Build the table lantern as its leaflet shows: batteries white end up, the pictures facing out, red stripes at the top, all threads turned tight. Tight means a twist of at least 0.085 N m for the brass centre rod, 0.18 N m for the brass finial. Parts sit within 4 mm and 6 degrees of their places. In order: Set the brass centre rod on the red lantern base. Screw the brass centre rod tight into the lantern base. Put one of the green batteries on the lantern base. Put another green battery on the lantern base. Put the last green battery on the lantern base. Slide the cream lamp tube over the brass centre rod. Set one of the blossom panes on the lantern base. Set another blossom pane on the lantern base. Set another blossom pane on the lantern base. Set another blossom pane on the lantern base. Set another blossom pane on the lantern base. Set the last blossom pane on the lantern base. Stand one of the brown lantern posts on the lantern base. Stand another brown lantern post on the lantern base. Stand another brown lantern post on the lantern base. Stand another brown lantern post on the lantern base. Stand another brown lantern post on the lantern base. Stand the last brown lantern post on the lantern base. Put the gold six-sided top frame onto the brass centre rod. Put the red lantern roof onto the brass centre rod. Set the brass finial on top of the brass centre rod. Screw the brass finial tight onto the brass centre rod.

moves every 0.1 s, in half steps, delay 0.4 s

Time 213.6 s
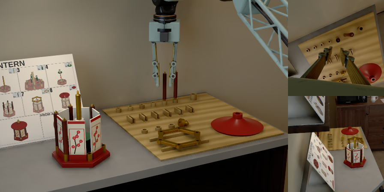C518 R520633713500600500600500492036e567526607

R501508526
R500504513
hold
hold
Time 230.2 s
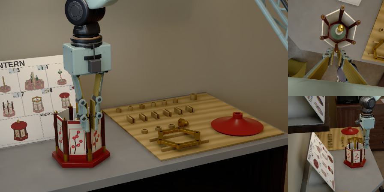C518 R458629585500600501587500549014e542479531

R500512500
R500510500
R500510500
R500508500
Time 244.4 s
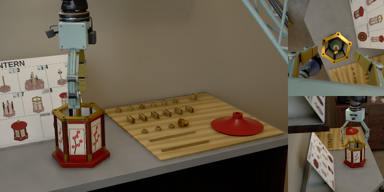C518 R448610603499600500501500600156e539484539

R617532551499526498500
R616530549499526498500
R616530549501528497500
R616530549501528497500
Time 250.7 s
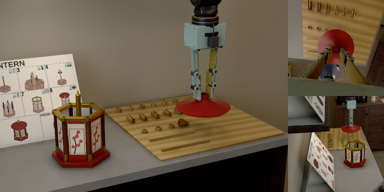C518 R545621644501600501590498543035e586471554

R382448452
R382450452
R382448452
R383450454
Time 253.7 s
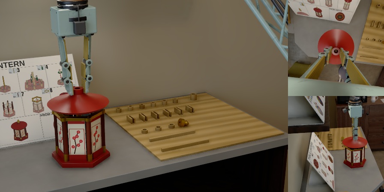C518 R448605604501600500590499543035e539485539

R500510500
R500510500
R500506500
R500506500
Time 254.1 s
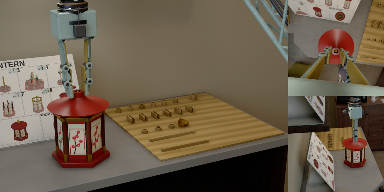C518 R448607603501600500590499543035e538485539

R500504500
hold
hold
R500502500500500500525
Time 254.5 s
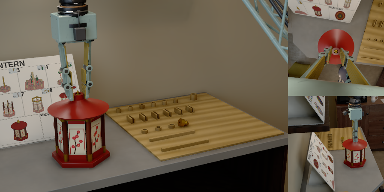C518 R448609603501600500590499543035e538485539

hold
hold
R500502500
hold
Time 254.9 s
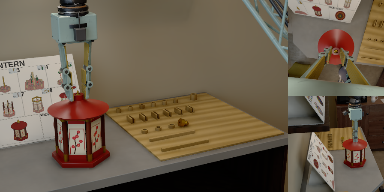C518 R448609603500600500590500543035e538485539

hold
R500498500
R500492500
R500482500
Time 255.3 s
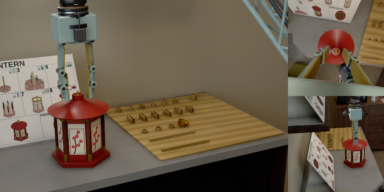C518 R448610603500600500590500543060e538485540

R500466500
R506452504500498500500
R532452520500486500500
R562466542503472501500
R588494560504460503500
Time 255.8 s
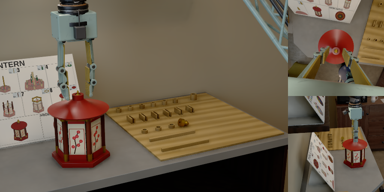C518 R448607603500600500590500543060e538485539

R601520567504454503500
R605542572504452503500
R602550571504452503500
R603554568506454504500
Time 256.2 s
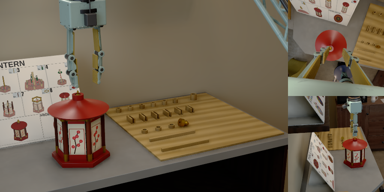C518 R459599611499600502581500558060e548479540

R601558567506454504500
R600558566506454504500
R599560568504454503500
R601560567504454503500
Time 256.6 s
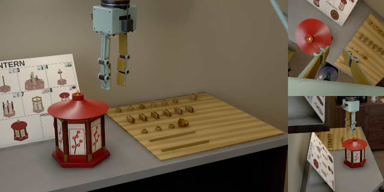C518 R480609626495600502556501583060e559476546

R599560568504456505500
R600560566504456505500
R599558568504454503500
R601560567502454504500
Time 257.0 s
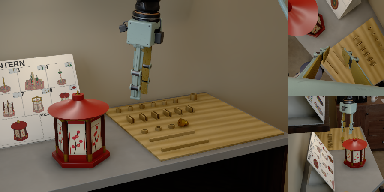C518 R498620638490600502529501596060e566477553

R598560566502456504500
R591554561502460504500
R575546551502464504500
R549536534501476502500
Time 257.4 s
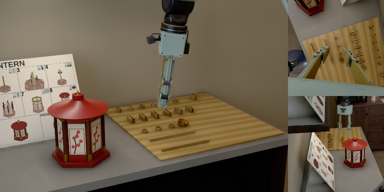C518 R521634654485599498492501600060e578483570

R526528517502488499500
R506516504
hold
hold
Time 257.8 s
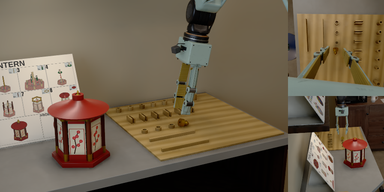C518 R537644665482598493467500594060e585490582

R500498500
hold
hold
hold
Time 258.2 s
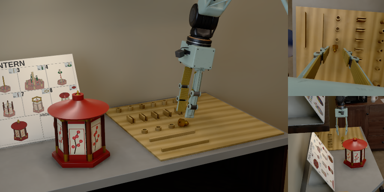C518 R538646665483598494465500594060e585491583

R499510498500498500484
R497520495500494500500
R495536494500492500500
R493542494500494500500
R494540496500496500500
R496528495
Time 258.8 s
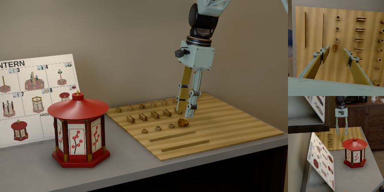C518 R538646665483598494465500594060e585491583

R497512499
hold
hold
hold
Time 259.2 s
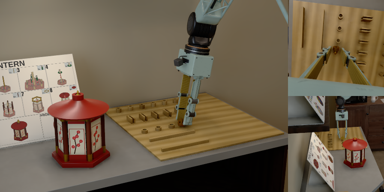C518 R536655664484598493461500592044e582495587

R500500500500500500460
R500500500500500500460
R500500500500500500460
R499500498500500500463
hold
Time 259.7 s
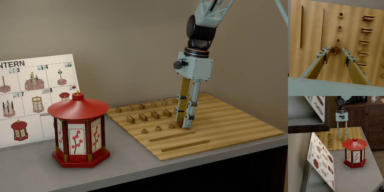C518 R536656664484598493461500592044e582495587

hold
hold
hold
R502490499
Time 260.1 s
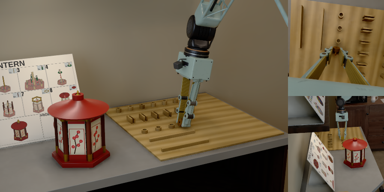C518 R536656664484598493461500592028e582495587

R500478500
R493454494502498495500
R480440485506494488500
R459438469510488475500
R439448456516482464500
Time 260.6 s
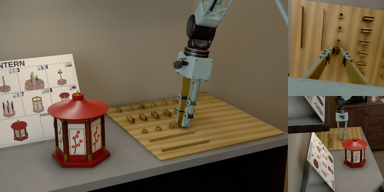C518 R536655664484598493461500592028e582495586

R425456449520480457500
R425454449524478458500
R425452449525478459500
R425452449526478461500
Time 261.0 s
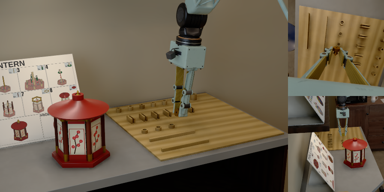C518 R529643658497600499454499589028e575488575

R424452447527480463500
R424452447529480462500
R423452446531478463500
R421452447534478464500
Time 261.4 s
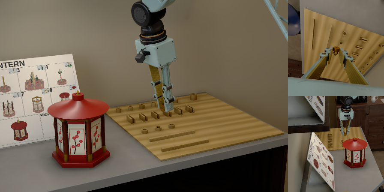C518 R514633648523596518440499580028e557484558

R419450446536478465500
R415448443538476464500
R414446439540476463500
R411444438545476465500
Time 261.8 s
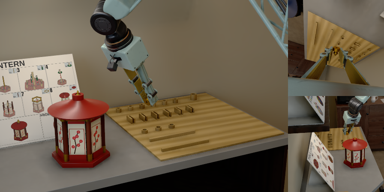C518 R499623636540582542429499570028e541485543

R411444438548476466500
R410446436549474468500
R408450437551474472500
R408456437552474475500
